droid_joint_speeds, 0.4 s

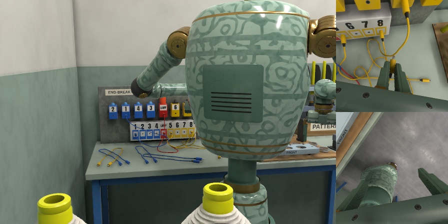R joints 37 50 -57 115 89 -110 90, 362 -242 133, 0 0 -100, 0 -100 0, 110. L joints 21 54 -36 109 52 -82 78, 471 355 146, 49 11 -86, 22 -97 0, 12. Torso joints 414. Base. Camera -1039 -239 470, 88 45 -17, 45 -89 -1

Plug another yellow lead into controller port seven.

[0.00, 0.00, 0.00, 0.00, 0.00, 0.00, 0.00, 0.00, 0.12, -0.30, 0.05, -0.83, -0.26, 0.13, 0.27, 1.00, 0.000, 0.000, 0.000, 0.000]
